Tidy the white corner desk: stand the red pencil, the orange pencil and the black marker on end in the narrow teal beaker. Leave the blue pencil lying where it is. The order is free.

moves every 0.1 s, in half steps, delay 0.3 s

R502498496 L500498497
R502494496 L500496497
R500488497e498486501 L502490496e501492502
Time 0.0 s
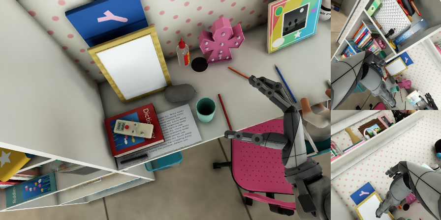C570 R525621292416515552546472584104t509490633i525612635m507613635r489613631e636628270 L445614192560518578579473445104t509510633i525388635m507387635r489387631e439669088

R502478499e498474501 L502480496e501482502
R502468496e498464501 L502470496e500472500
R502460496e497460500 L502460496e498464501
R500452497e496460501 L500452497e498456504
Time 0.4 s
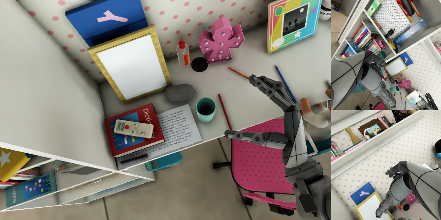C570 R525620292416516552546472584104t509490633i525612635m507613635r489613631e636628270 L445613192560518578579473445104t509510633i525388635m507387635r489387631e439668088

R502450499e497458502 L500450497e498454504
R503452498e498454501 L500454497e500458503
R502458496e497454500 L502458496e500462500
R502462496e496458501 L502462496e500464500
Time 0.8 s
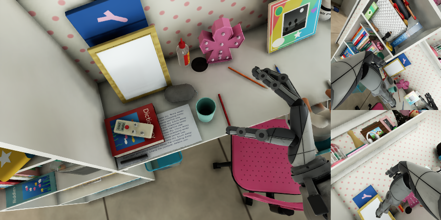C570 R525611292416516552546472584104t509490633i525612635m507613635r489613631e636620270 L445603192560518578579473445104t509510633i525388635m507387635r489387631e439660088

R500460497e498458501 L500462497e501464502
R500456497e498454501 L500458497e501460502
R502454496e497452500 L502456496e500458500
R502460496e498456501 L502462496e500464500
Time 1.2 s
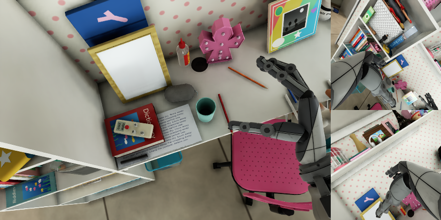C570 R525602292416516552546472584104t509490633i525612635m507613635r489613631e636612270 L445595192560518578579473445104t509510633i525388635m507387635r489387631e438651088

R502464496e498460501 L502464496e501466502
R500460497e498458501 L500460497e501462502
R502458499e498454501 L502458499e501460502
R503454498e497452500 L502454496e500458503
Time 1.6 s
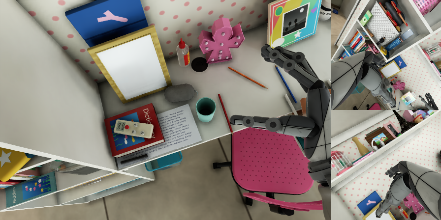C570 R525593292416516552546472584104t509490633i525612635m507613635r489613631e636603270 L445586192560518578579473445104t509510633i525388635m507387635r489387631e438642088

R502456496e497454500 L502456496e500460503
R502460496e496456501 L502462496e501464502
R502460496e497454502 L500462497e503464500
R502456496e497452500 L500456497e500458500
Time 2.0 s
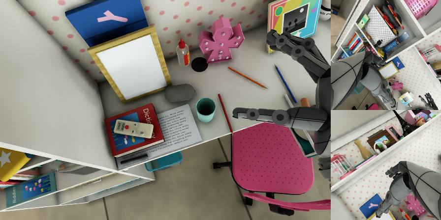C570 R525584292416516552546472584104t509490633i525612635m507613635r489613631e636594270 L445577192560518578579473445104t509510633i525388635m507387635r489387631e439633088

R502456496e496454501 L502458496e500460500
R502454496e496454501 L502456496e501460502
R500454497e496452501 L502456496e501460502
R500456497e497452500 L502456496e501460502
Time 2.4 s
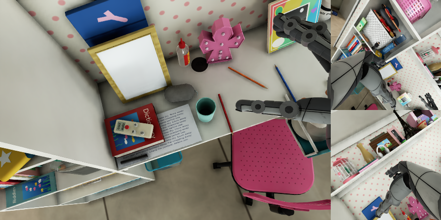C570 R525575292416516552546472584104t509490633i525612635m507613635r489613631e636585270 L445568192560518578579473445104t509510633i525388635m507387635r489387631e439624088

R502460496e497454500 L500460497e501462502
R502464496e498454501 L500464497e503466500
R502472496e498458501 L502474496e503474498
R502482496e497472500 L502482496e502484499
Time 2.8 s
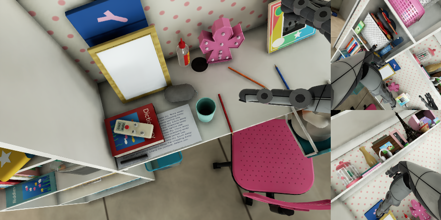C570 R525566292416516552546472584104t509490633i525612635m507613635r489613631e636576270 L445559192560518578579473445104t509510633i525388635m507387635r489387631e439615088

hold
hold
hold
hold
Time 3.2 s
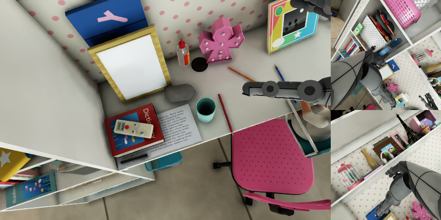C570 R525561292416516552546472584104t509490633i525612635m507613635r489613631e637568270 L445554192560518578579473445104t509510633i525388635m507387635r489387631e439609087

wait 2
Ri498500500m499491500r500498500
Ri496500500m498468493r499474500
Ri493500500m499444471r499442481
Ri494500499m501449453r500437454
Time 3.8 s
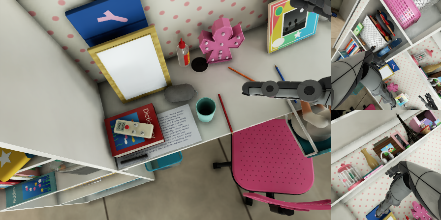C570 R525561292416516552546472584104t509490633i525612635m507613635r489613631e637568270 L445554192560518578579473445104t509510633i525388635m507387635r489387631e439609088

Rm502470455r501462446
Ri498502499r502488464
Rm500498490
Rr501500494
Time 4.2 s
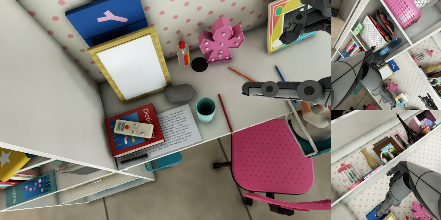C570 R525561292416516552546472584077t509490633i518611635m505556607r488555611e637568270 L445554192560518578579473445104t509510633i525388635m507387635r489387631e439609088

R502500499498498501500t501504501i500499500
R495518504486494508500t501507501i500495501
R489534506473490514500t502510501i500493500r500500499
R488538504470488517500t502510500i500494499
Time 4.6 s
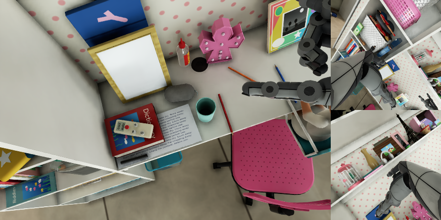C570 R525561292416516552546472584072t509490633i516610635m506547580r490543574e637568270 L445554192560518578579473445104t509510633i525388635m507387635r489387631e439609088

R490538503470488517500t502509499
R488536502468488518500t502509500i500495499
R488534497468488518500t502509500i500493500
R486532496471488518500t502510500i500490500e506530498
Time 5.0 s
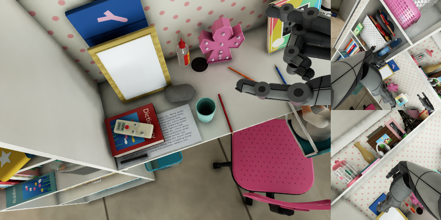C570 R523568293411515544543490590056t510501634i516600636m506547580r490543572e638574270 L445554192560518578579473445104t509510633i525388635m507387635r489387631e439609088

R486530496471488518500t502510500i500489500
R488528494469490519500t502510500i500489500
R488526494469490519500t502509500i500490500
R487524493469490519500t501507500i500489500
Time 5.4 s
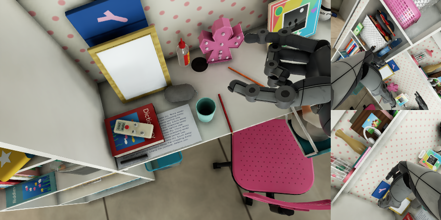C570 R519576293406512532534518592041t512512634i516591636m506547580r490543572e639582269 L445554192560518578579473445104t509510633i525388635m507387635r489387631e439609088

R488520492472492520500t501507500i500489500
R494510492483496511500t501507501i500489500
Rt501509501i500489500
Rt502510500i500494500
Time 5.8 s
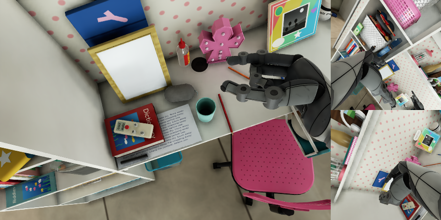C570 R516582292403504524523543587023t514524634i517578636m506547580r490543572e640591268 L445554192560518578579473445104t509510633i525388635m507387635r489387631e439609088

Rt502510500i501494500
Rt501506500i500496500
Rt500501499i500496499
R502496496t500508497i501490497m500500499r500500498
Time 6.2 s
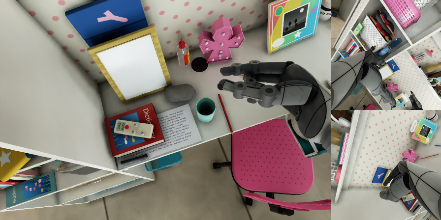C570 R515584292402501522519551584006t516533635i517565636m506547580r490543572e639594268 L445554192560518578579473445104t509510633i525388635m507387635r489387631e439609088

R503496495t500501500i500499500m501500500r499500500
Ri500502501
Rm500500501r500500501
hold
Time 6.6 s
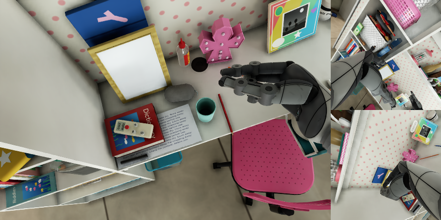C570 R515584292402501522519551584000t517540634i518559635m506547580r490543571e639594268 L445554192560518578579473445104t509510633i525388635m507387635r489387631e439609088

hold
R499498496498498501500
R495504494491496507500e497502500
R490514490477494516500e496518498
R482522487460492527500e495538497
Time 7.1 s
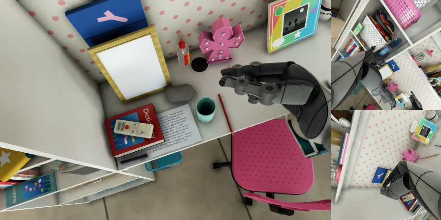C570 R515584291402501522519551584000t517540635i518561636m507547580r489543572e640594268 L445554192560518578579473445104t509510633i525388635m507387635r489387631e439609088

R473528483444488539500e493558491
R465530479430486551500e487570487
R460526476413484562500e481584482
R455518479397484572500e471596477
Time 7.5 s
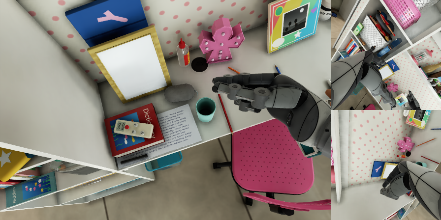C570 R511587289402489518505571571000t517540635i518561636m507547580r489543572e639598267 L445554192560518578579473445104t509510633i525388635m507387635r489387631e439609088

R456510489383486581500e462604472
R458508503372488587500e451608465
R461512521360490591500e438610458
R460528540353494595500e426608452
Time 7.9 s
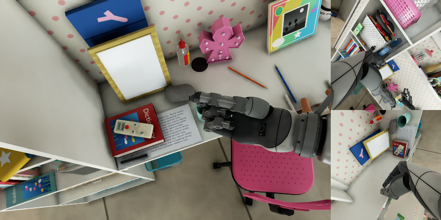C570 R502591286414457528458590508000t517540635i518561636m507547580r489543572e635617263 L445554192560518578579473445104t509510633i525388635m507387635r489387631e439609088

R458552554350498594500e415602445
R455584556348502591500e404598438
R446620551348506586500e393594427
R437648530353512579500e388584421
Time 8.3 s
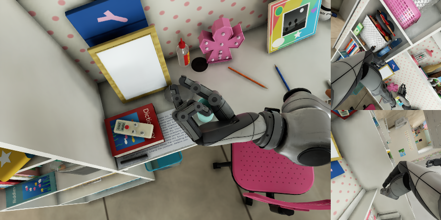C570 R493598297446469578419493441000t517540635i518561636m507547580r489543572e618645252 L445554192560518578579473445104t509510633i525388635m507387635r489387631e439609088

R427668502364516568500e390566424
R421680471373520556500e396552427
R422672444386524543500e404538431
R428660422400524532500e413526436
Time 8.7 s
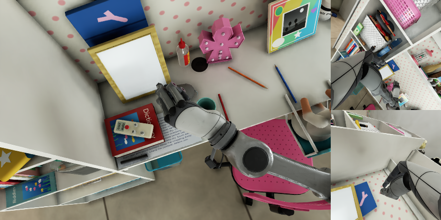C570 R480633305451535580448415506000t517540635i518561636m507547580r489543572e596662236 L445554192560518578579473445104t509510633i525388635m507387635r489387631e439609088

R436638413417522521500e425518445
R447608414433518513500e435510454
R461578426449514507500e450506466
R476550448466510502500e464502478
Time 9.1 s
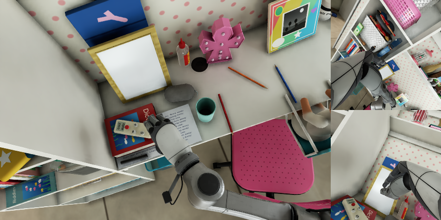C570 R465666292447569550475431568000t517540635i518561636m507547580r489543572e582668225 L445554192560518578579473445104t509510633i525388635m507387635r489387631e439609088

R490524472483504498500e478500489
R498506491e489498499
Re494498502
hold
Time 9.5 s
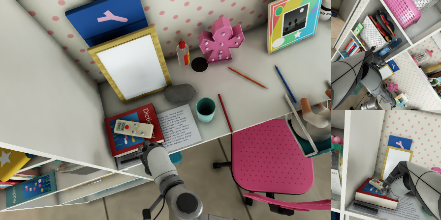C570 R457682278447579530485457589000t517540635i518561636m507547580r489543572e572670217 L445554192560518578579473445104t509510633i525388635m507387635r489387631e439609088

hold
R502498499
R502500499
R495524497498498501500
R485554497496494501500
R482570499494490499500
R485570504496488498500e494494515
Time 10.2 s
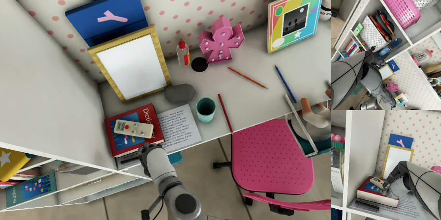C570 R457683277448580529485458589000t517540635i518561636m507547580r489543572e571670217 L445554192560518578579473445104t509510633i525388635m507387635r489387631e439609087

R492560506497492500500e494494515
R496548508
R498536507
R499528506
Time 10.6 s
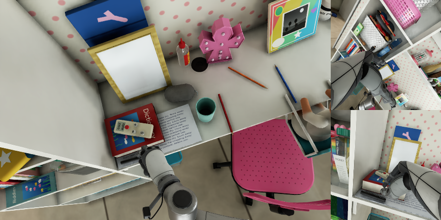C570 R453697277447581523479461589000t517540635i518561636m507547580r489543572e570670217 L445554192560518578579473445104t509510633i525388635m507387635r489387631e439609088

R500520503
R500514503
R501508502
hold
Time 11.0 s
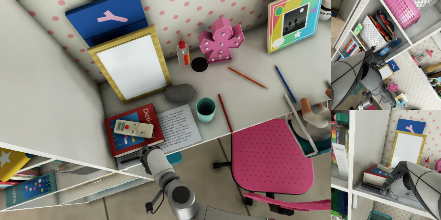C570 R452707279446581522478461589000t517540635i518561636m507547580r489543572e568669217 L445554192560518578579473445104t509510633i525388635m507387635r489387631e439609087

hold
hold
hold
hold
